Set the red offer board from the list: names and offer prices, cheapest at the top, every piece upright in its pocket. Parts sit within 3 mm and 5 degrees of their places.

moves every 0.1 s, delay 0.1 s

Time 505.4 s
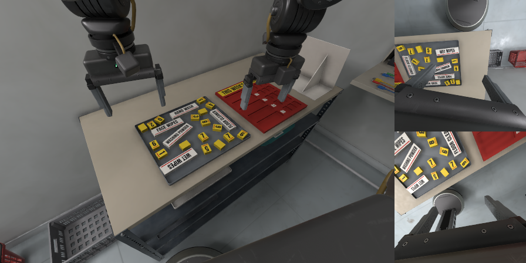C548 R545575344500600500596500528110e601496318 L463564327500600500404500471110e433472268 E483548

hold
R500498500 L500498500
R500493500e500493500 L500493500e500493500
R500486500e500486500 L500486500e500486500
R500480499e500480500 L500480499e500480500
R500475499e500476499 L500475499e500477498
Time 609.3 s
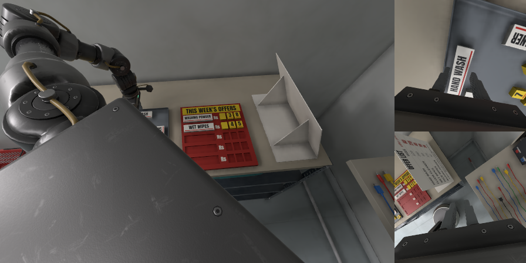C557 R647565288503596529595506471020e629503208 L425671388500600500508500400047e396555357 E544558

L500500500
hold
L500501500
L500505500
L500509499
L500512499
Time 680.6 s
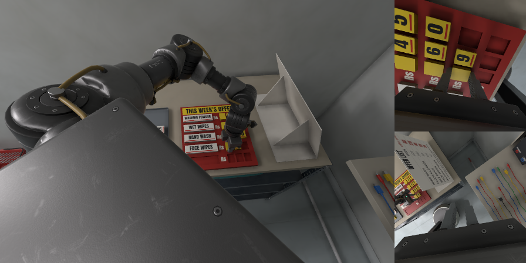C557 R647565288503596529596506471020e629504208 L535675340501600500509500400039e488578367 E544558

hold
hold
L500501500500500500510
L500501500500500500508
hold
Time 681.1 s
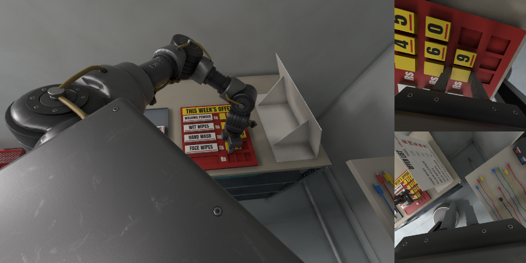C557 R647565288503596529595506471020e629504208 L535675340501600500509500400047e488578366 E544558

hold
L499494500
L499486500500499500500
L492478500500497500500
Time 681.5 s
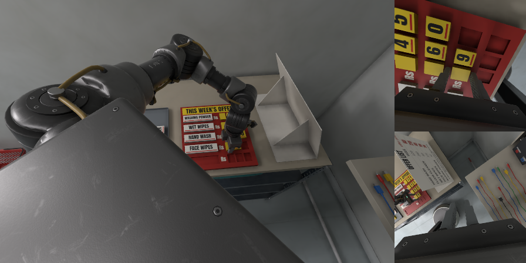C557 R647565288503596529595506471020e629504208 L535672340501600500510500400047e487577367 E544558

L479476500500494500500
L465479501500491500500
L454486501500488500500
L447492501500488501500e456492512
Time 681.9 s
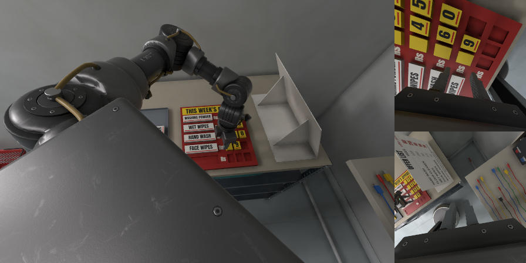C557 R647565288503596529596506471020e629504208 L523665341501600500520500402047e476572372 E544558

L445496501499488501500
L446498501499488500500
L446500501500487500500
L445500501500487501500
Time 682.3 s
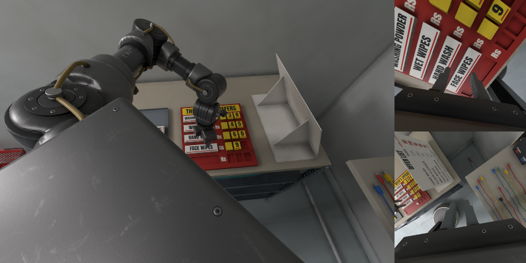C557 R647565288503596529596506471020e629504208 L499664341501600500539500408047e456571375 E544558

L444500501500487501500
L445500501500488500500
L446500500500488500500
L446500501500488501500
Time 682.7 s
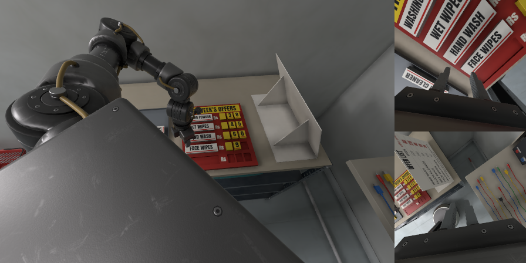C557 R647565288503596529596506471020e629504208 L479664342501600500553500415047e433569372 E544558

L446500501500488501500
L445501501500487500500
L445502501500487500500
L448505501500488500500
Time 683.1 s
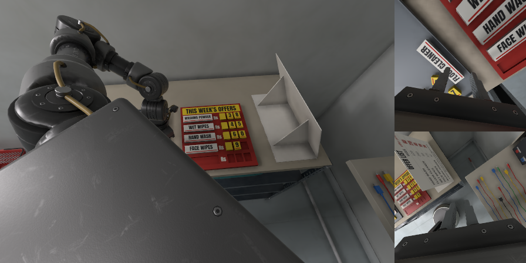C557 R647565288503596529596506471020e629504208 L458664342500600501567500426047e409564364 E544558

L454507501500490500500
L463510500500491500500
L474513500500493500500
L485513501500495500500
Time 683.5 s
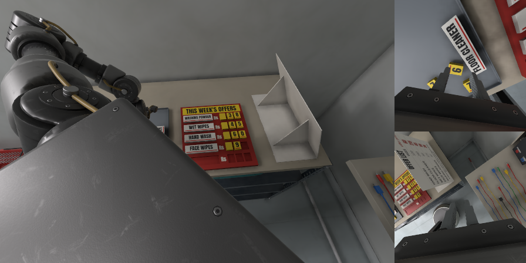C557 R647565288503596529596506471020e629504208 L443668343500600501576500434047e396559356 E544558

L494511501
L499507500
hold
hold
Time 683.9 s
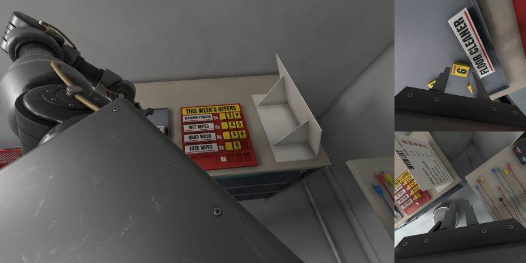C557 R647565288503596529595506471020e629504208 L441671343500600500577500436047e396559356 E544558

hold
L500505500
L500510500
L500512500
L500512500
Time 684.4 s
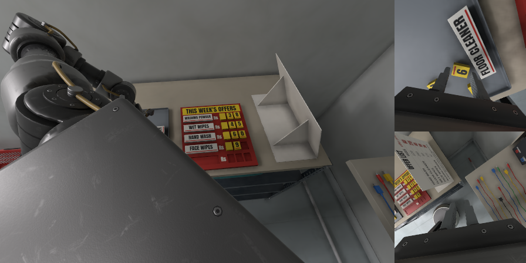C557 R647565288503596529596506471020e629504208 L441674343500600501577500436047e397561357 E544558

L500508500
L500505499
hold
hold
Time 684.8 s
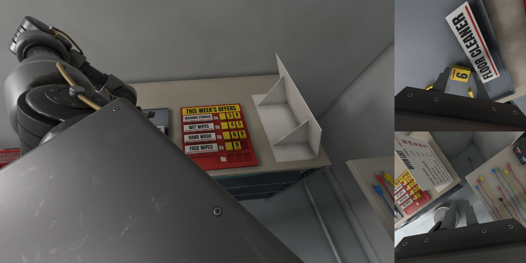C557 R647565288503596529596506471020e629504208 L441677343500600500577500436047e398563357 E544558

hold
L500500500500500500485
hold
hold
hold
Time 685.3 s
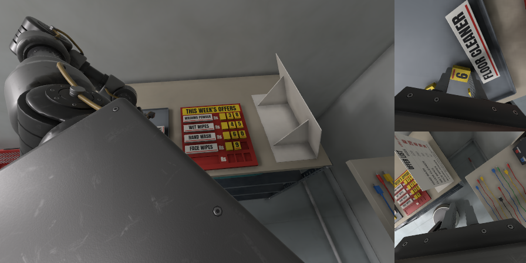C557 R647565288503596529596506471020e629504208 L441677343500600501577500436039e398563357 E544558

hold
L500499500500500500492
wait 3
L500490500
L501481500500498500500
L506476500500493500500
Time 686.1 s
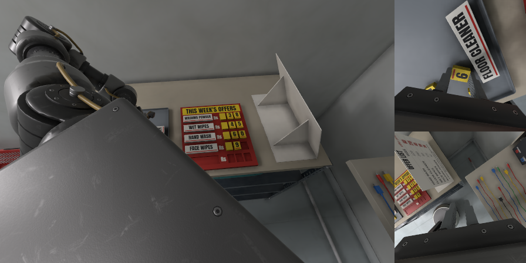C557 R647565288503596529595506471020e629504208 L441675343500600501577500436039e396561356 E544558

L513477500500488500500
L522482500500484500500
L529487500499481500500e523506516
L534492500499480500500e532510520
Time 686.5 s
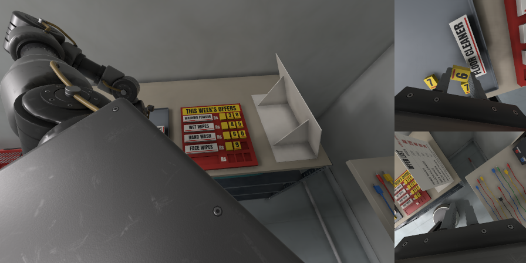C557 R647565288503596529595506471020e629504208 L447666343500600501587500451039e400560359 E544558

L535494501500480501500
L535496499500480501500
L535498500500480500500
L536499499500480500500
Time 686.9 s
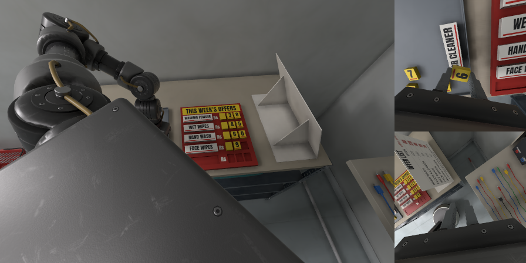C557 R647565288503596529595506471020e629504208 L461664343500600500597500476039e414565367 E544558

L536499500500480500500
L536499500500480500500
L535500500500480500500
L535500500500480500500
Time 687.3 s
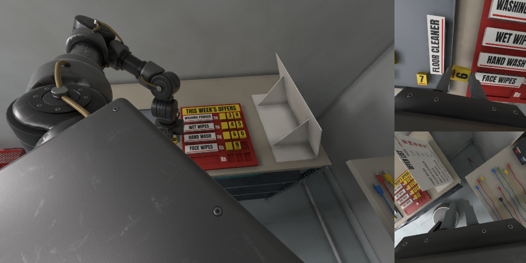C557 R647565288503596529595506471020e629504208 L475664342500600500600500504039e430568372 E544558

L535500500500480500500
L535500499500480500500
L535500499500480500500e540502505
L536500500500479500500
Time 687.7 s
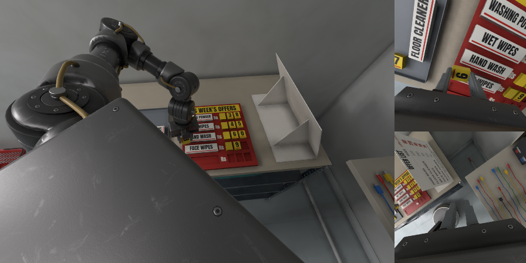C557 R647565288503596529595506471020e629504208 L489664342500600500595500531039e445570374 E544558

L536499500500480500500
L535499500500480500500
L534500500501480500500e538498499
L535500500501480500500e539493499
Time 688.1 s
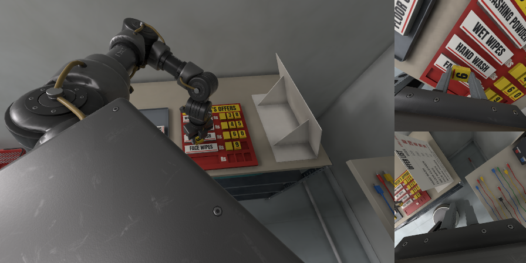C557 R647565288503596529595506471020e629503208 L503664342500600500582500557039e460571375 E544558

L535500499500480500500e536494498
L535499500500480500500
L534500500500480500500
L535499500500481500500
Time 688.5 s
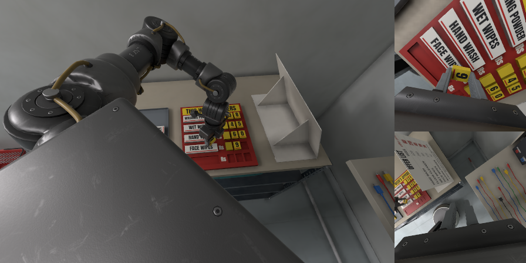C557 R647565288503596529595506471020e629504208 L517664342499600500564500577039e474570373 E544558

L535500500500480500500
L535500499500480500500e530499492
L535500499500480499500e532493491
L535500500501481499500e532493490
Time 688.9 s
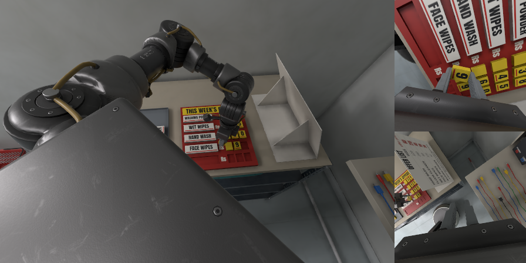C557 R647565288503596529595506471020e629504208 L531664342499600500540501592039e486569370 E544558

L535501500501481500500
L535502500500480500500
L534504500500480500500
L530507500500482499500
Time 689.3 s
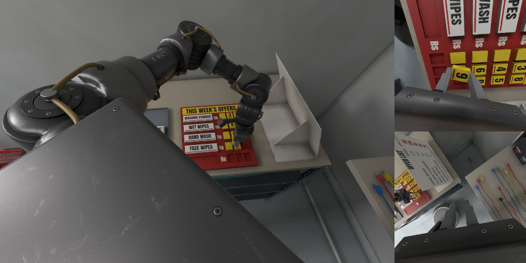C557 R647565288503596529595506471020e629504208 L545665342499600500514500599039e498570364 E544558

L525509499500484499500
L516512500500489500500
L509514500500493500500
L503513500500496500500
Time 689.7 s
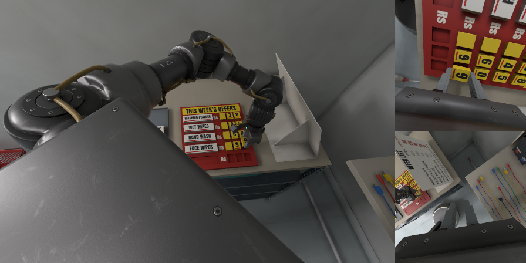C557 R647565288503596529595506471020e629504208 L554670342499600499493500600039e503574360 E544558

L501509500
hold
L499502500
hold
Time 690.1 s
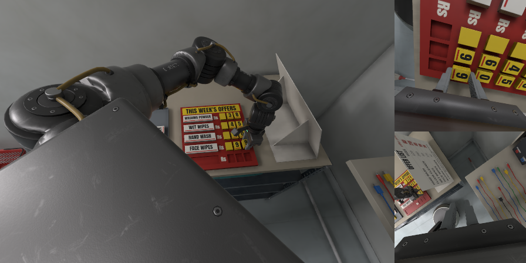C557 R647565288503596529596506471020e629504208 L555672342499600500492500600039e504576359 E544558

hold
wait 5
L499502499
L499504499
L499506500
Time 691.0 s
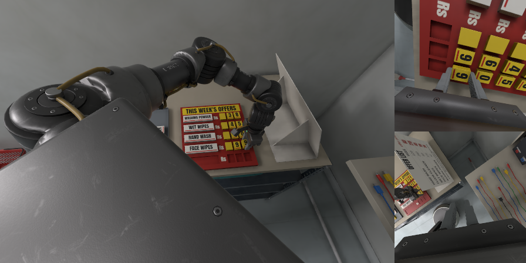C557 R647565288503596529595506471020e629504208 L554673341499600500492500600039e504576359 E544558

L500505500
L500505500
L500505500
L500504500
